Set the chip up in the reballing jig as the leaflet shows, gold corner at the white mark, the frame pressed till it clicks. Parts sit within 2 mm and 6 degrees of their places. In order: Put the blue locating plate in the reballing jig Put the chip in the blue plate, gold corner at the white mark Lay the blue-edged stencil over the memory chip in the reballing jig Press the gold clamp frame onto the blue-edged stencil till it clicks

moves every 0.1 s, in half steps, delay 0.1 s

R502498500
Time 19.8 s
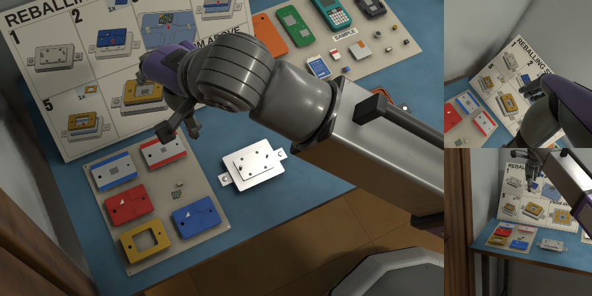C565 R488665344500600500435500576093t515490622i521603619m504605623r487605619l472601598e531625319

B498495500
B495484500
B491473499
B490470499
B493479500
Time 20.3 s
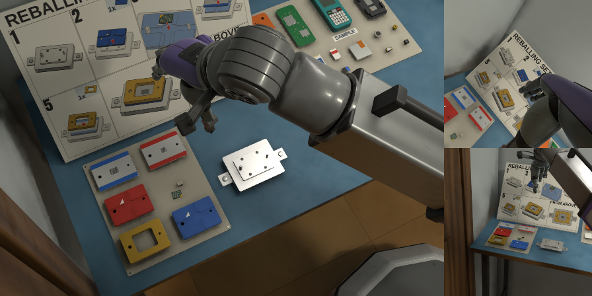C565 R495665348500600500435500576093t515490622i521603619m504605623r487605619l472601598e537625322

hold
hold
hold
hold
hold
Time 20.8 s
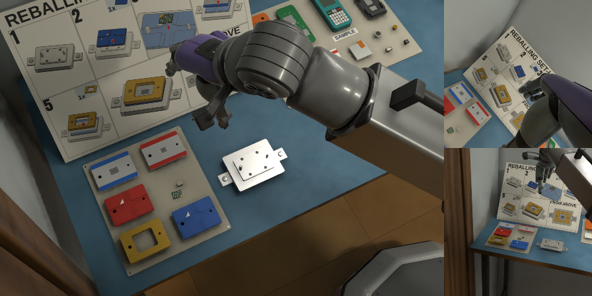C565 R498665349500600500435500576093t515490622i521603619m504605623r487605619l472601598e541625323

hold
Ri501500500r500493502l500499501
Ri502500500m501500500r500469502l501484506
Rm502500500r502440484l505455503
Rm502500500r503438461l508440484
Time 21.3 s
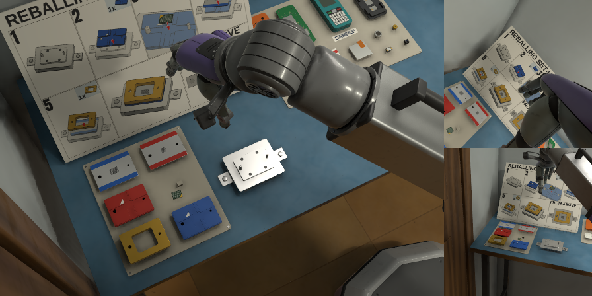C565 R498665349500600500435500576093t515490622i523603619m505605623r489572621l473582605e541625324

Ri501500500r501460458l508452470
Rr501488476l505476473
Rr501498492l503492484
Rr501499497l502498496
R503506497500496500500t500504500i500497501m500497500r501498497l502499495
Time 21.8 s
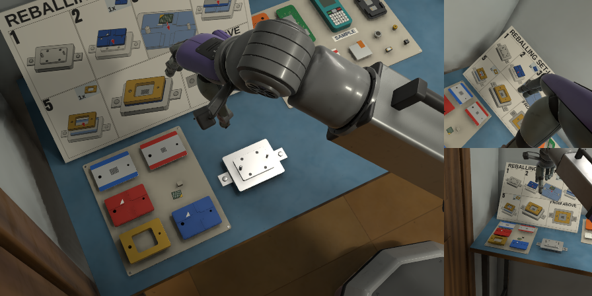C565 R498665349500600500435500576093t515490622i524603619m506605623r491533581l480533574e541625324

R502518490500492500500t500505500i500496501m500495500
R500536484500482500500t500505500m500495500
R500552475500472500500t500505500m500495500r500500499
R501562471500460502500t500503500
R502568469500452502500t500501500i500497501m500499500
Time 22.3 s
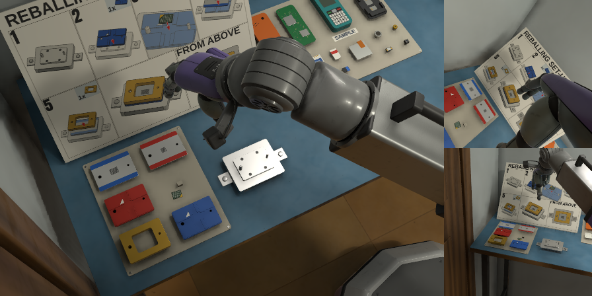C565 R498676344500600500422500563086t515497622i524599620m506598623r492531578l482533571e544634323

R502568469500446502500t500501500m500499500
R500566469498444500500i500498501
R500564469498444500500
R499564471498442501500
R501566471500442502500
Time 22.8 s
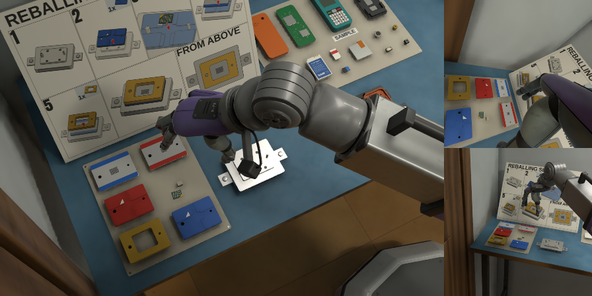C565 R497693336500600500402500520084t515498622i524597621m506597623r492531578l482533571e548649327

R501566471500442502500
R500566469498444500500
R500568469498446500500
R500568469498450500500
R500564469498458500500
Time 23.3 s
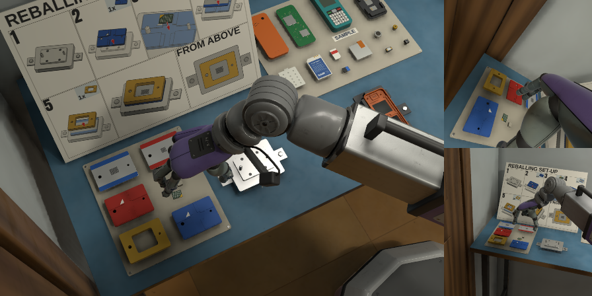C565 R497710329500600500404500473084t515498622i524597621m506597623r492531578l482533571e546663331

R501552473498468500500
R501538482500478502500
R501524488500488502500
hold
hold
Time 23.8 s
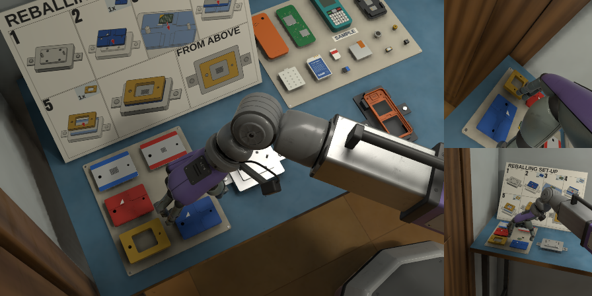C565 R496720324500600500410500456084t515498622i524597621m506597623r492531578l482533571e543671331

hold
hold
hold
R504498501
R504496501
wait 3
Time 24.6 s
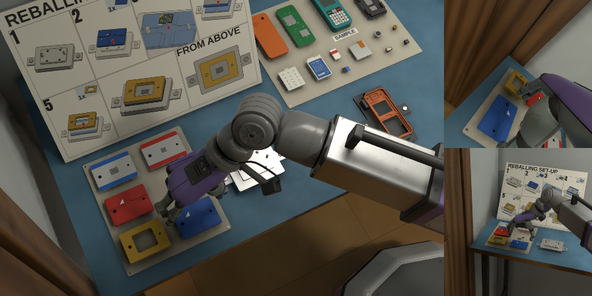C565 R496719324500600500410500457084t515498622i524597621m506597623r492531578l482533571e544671331

R505504495
R506512491
R509518490
R507520489
R506520491
R505518495
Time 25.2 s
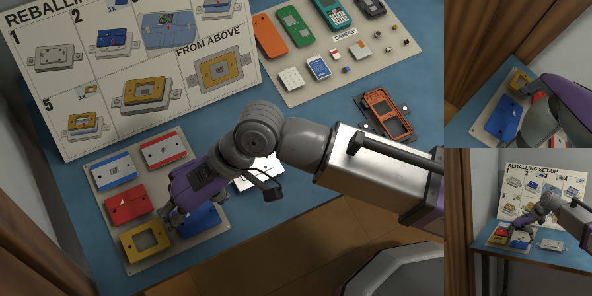C565 R497723322500600500410500457084t515498622i524597621m506597623r492531578l482533571e545674329

R504516499
R502514500
R502508500
hold
hold
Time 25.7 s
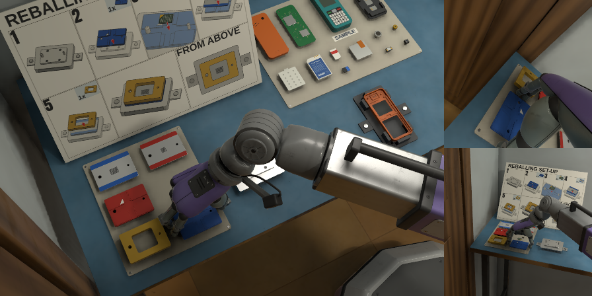C565 R498727322500600500410500457084t515498622i524597621m506597623r492531578l482533571e545677329

Rt500503500i500497501m500497500
Rt500505500i500495501m500495500
Rm500495500
Rt500504500i500496501m500495500
Rt500504500i500496501m500495500
Rt500507500i500491501r500500499
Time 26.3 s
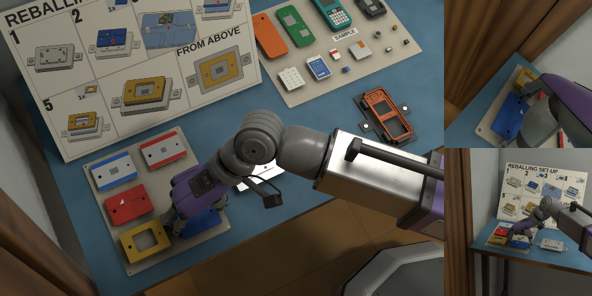C565 R498727322500600500410500457074t515503622i524592622m506592623r492531578l482533571e545677329

Rt501527498i499482501m500487499r500499496l501499497
Rt503545491i498474500m500478497l502499496
Rt504547489i498475499m500478496r500499496
Rt503542491i498476499m500480497r500499496l502500496
Rt503537493i498479499m499482497r500499496l501499496
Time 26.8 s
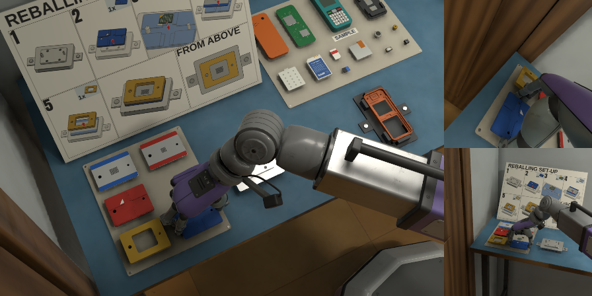C565 R498727322500600500410500457070t515504622i524589623m506589623r492530574l483531567e545677329

Rt502531495i499482500m499485498r500499496l501499496
Rt502524497i499485500m500489499r500499496l501499496
Rt501517499i499488501m500492500r500499496l501500496
R502492500t501512499i499490501m500494500r500499496l501500497
R502482500t500509500i499492501m500495500r500499496l500500498
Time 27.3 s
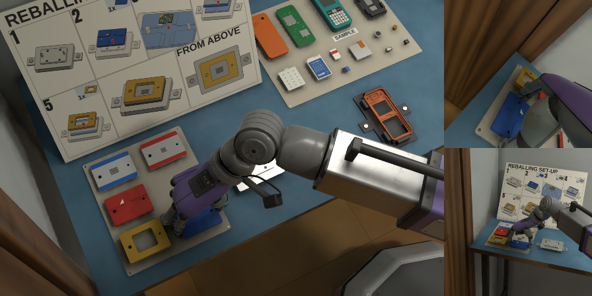C565 R498727322500600500410500457071t515504623i524590622m506590623r492529569l483530560e545677329

R502474500t500507500i500493501m500496500r500500496l500501499
R502472500t500510500i500492501
R502472500t501517499i500490500m500494499
R502472500t502524498i499487500m500490499r500501498
R502476500t502526497i499486500m500489499l501500500
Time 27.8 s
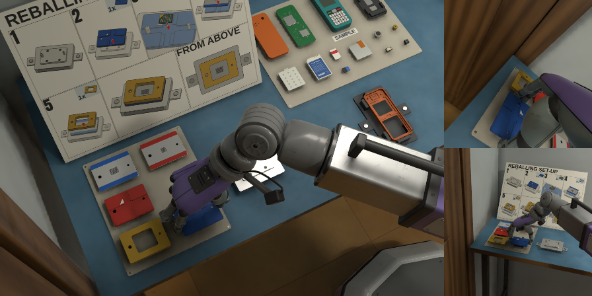C565 R498721322500600500410500457071t515503622i524589623m506589623r492529565l483531558e545672329

Rt502523498i499487501m500490499
Rt501519499i499488501m500492500r499500498
Rt501516499i499489501m499493500
hold
R503496503t501517499m500492499r500500498
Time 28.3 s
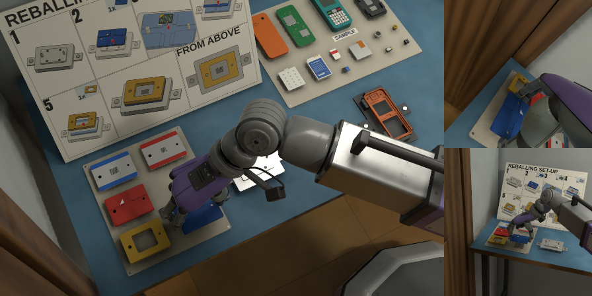C565 R498719322500600500410500457071t516504622i524589623m506590623r492529564l483531557e545671329

R513492516t501519499i499488501m500491499
R525488533
R540484555
R552486573
R561490586502500499500t501520498i499487500
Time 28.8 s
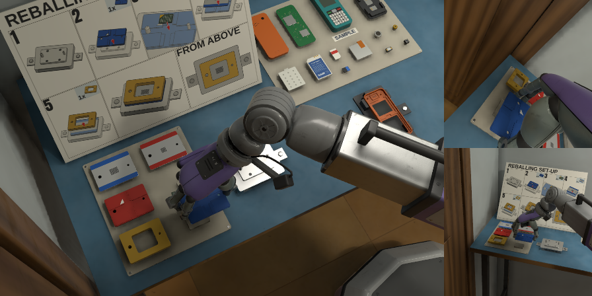C565 R502717328500600500410500457071t516503622i524589623m506590623r492529564l483531557e549669334

R564496591
R561500586
R554504578502500500500t501519499i499488501
R543504558t500516499i499489501m500493500
R531504541t500514500i499490501m500494500
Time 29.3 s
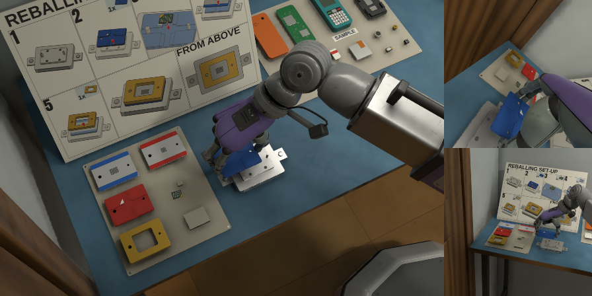C565 R518717350499600501410500457071t516504622i524589623m506590623r492529564l483531557e563669352

R517500521
Rt501517499i499489500m500492499
Rt501519499i499489501
R502498500
Rt501516499i499490501m500493500
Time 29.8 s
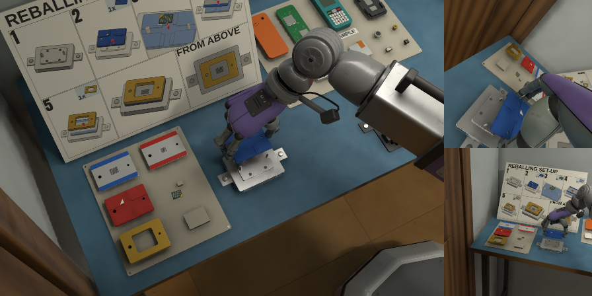C565 R521717354500600501410500457071t515503622i524589623m506590623r492529564l483531557e565669354

R505500495
R510502484502502500500t501519499i499489501m500492500
R515504473t501520499i499488501
R519504468t501521498m500491499
R517508473502500500500t501523498i499487500m500490499
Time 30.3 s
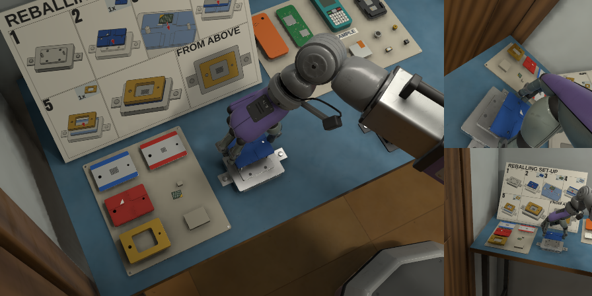C565 R522718350500600502409501458071t515503622i524589623m506590623r492529564l483531557e567670350

R511514482t501524498i499486500m500489499
R506516493
R502516499t501522498m500490499
R502516500t501519499i499488501m500492499
R502516500t501516499i500489501m500493499
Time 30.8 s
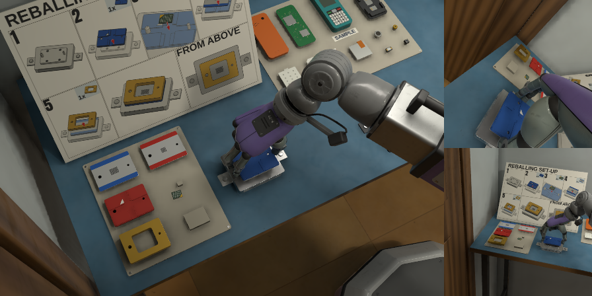C565 R524722347500600503409501458071t515504622i524589622m506590623r492529564l483531557e569674347

R502510500t501515500i500490501
hold
Rt501516499
Rt501518499m499493500
Rt501517499
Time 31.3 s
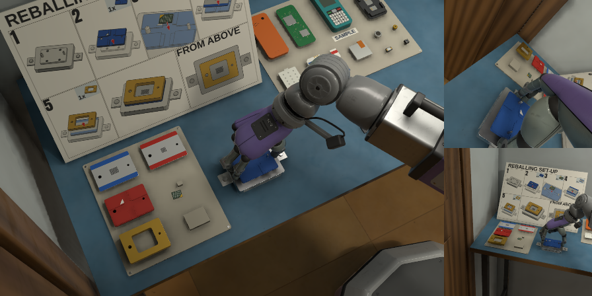C565 R524724347500600503409501458071t515503622i524589623m506590623r492529564l483531557e569675347

Rt501512500i499492501m500495500
Rt500504500i500497500m500498500r500500499l501500500
Rt500499500i501500500m501500500r500500499l500500499
Ri500501500m500501500r499500500l500500501
Rt500499500r499500500l500500501
Rt500499500i500501500m500501500r500500501
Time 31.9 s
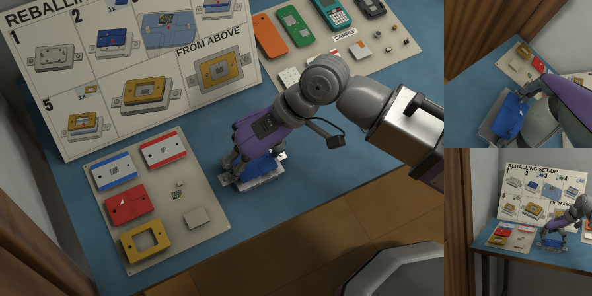C565 R524724347500600503409501458074t515502622i525591623m507591623r492529564l483531556e569675347

Rt500497500i500502500m500503500r501500500
Rt500495500i500506499m500505500r500500503l500500502
Rt500497500i499505499r499501507l500499506
Rt500500499m500502500r499501505l500500509
R502496500t500502500i499500500l500501505
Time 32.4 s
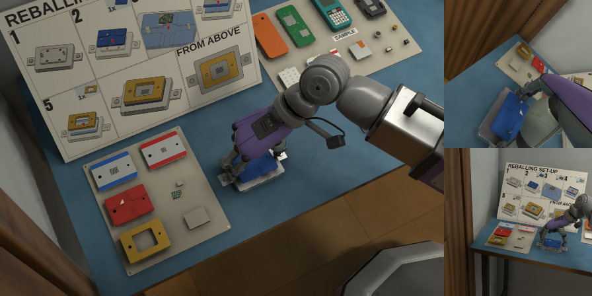C565 R524724347500600503409501458084t515498622i524596621m506596623r492529571l482530562e569675347

R502488500r500501503l500501503
R502480500r500501503l500501502
R502474500r500501503l500501503
R504472501r500501503
R504472501r500501503l500501502
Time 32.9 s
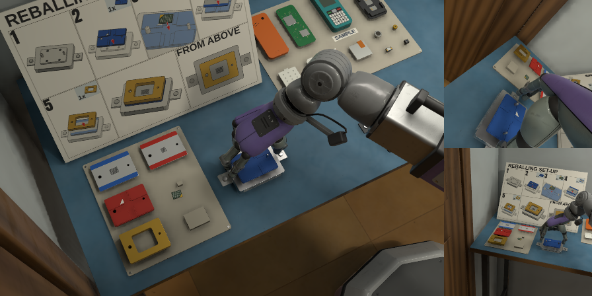C565 R524720347500600503409501458082t515499622i523596621m506596623r492531575l482532567e569671347

R502476500l500501502
R502484500r500500502l500500504
hold
R502498500
hold
hold
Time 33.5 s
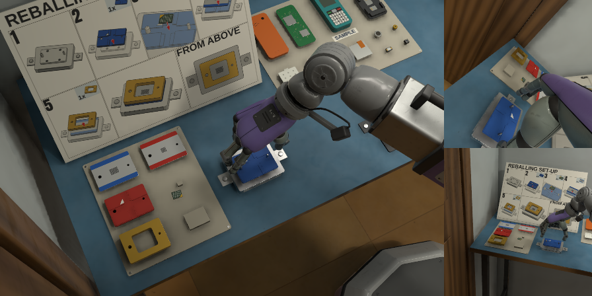C565 R524717347500600503409501458082t515499622i523596621m506596623r492531578l482532571e569669347

Rm500499500
Rt500498500i498502499m499487499
Rt500495500i495505498m498465492
Rt500492500i494507498m499454480
Rt500493500i495505498m501458471
Ri497503499m503477478
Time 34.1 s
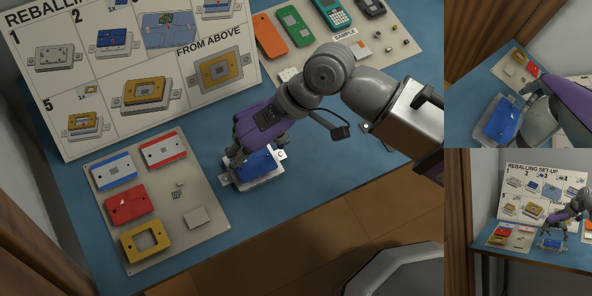C565 R524717347500600503409501458069t515492622i517602619m505548605r492531578l482532571e569669347

hold
Rm500495492
Rm500497493
R493496496t500503500i500497501
R474496489500502502500t500507500i500494502
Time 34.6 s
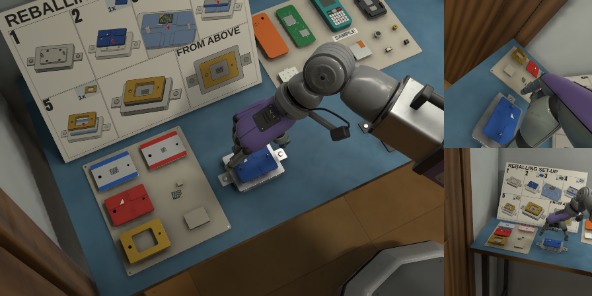C565 R523717347500600503409501458064t515491622i516603619m506537588r492531578l482532571e568669347

R450494479500504502500t500510500i499491503
R427492471498506500500t500510499i499490502
R406494464498510500500t500509498i499490497
R389500457496512499500t500510491i500490491
R393516458498512501500t500511487i501490486
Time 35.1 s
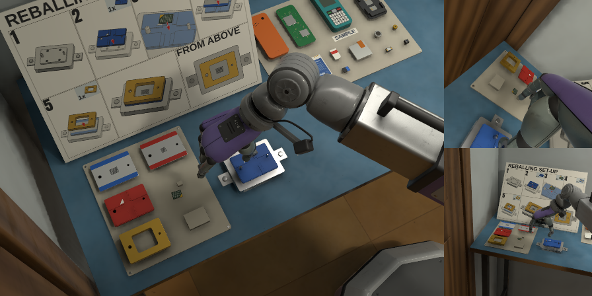C565 R504716340501600502407501464040t515507619i515587618m506537587r492531578l482532571e550668342

R410536465498510501500t500510487i501490487
R440544476498508501500t501509491i502490492
R466542487t501509495i501490497
R485528492t501509497i501494499
R497512497t501510498i500495500
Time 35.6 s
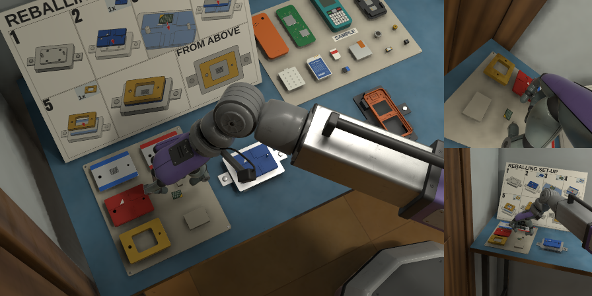C565 R489726334501600500405501469017t517522605i517572606m506537587r492531578l482532571e537676337

R500502500500502502500t501503499i501495500
R502498500t501501500
Rt500501500
Rt500502500
R502498500t500500499i500497499
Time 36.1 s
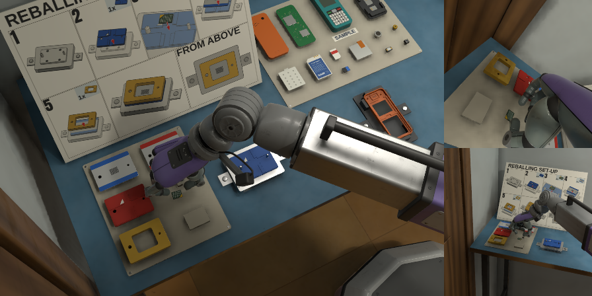C565 R488726334500600500405500469009t517528604i518567606m506537587r492531578l482532571e537676337

R504504501t500500499i500499500
R504512501i500499499
R502516500t500502500i500501500
R502514500
R502512500
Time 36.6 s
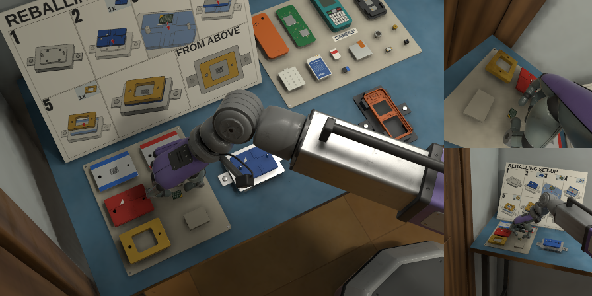C565 R488729334500600500405500469008t517529604i518566605m506537587r492531578l482532571e537679337

R502512500
R502512500
R502510500t500501500i500498500
Rt500505500i500495499
R504502501
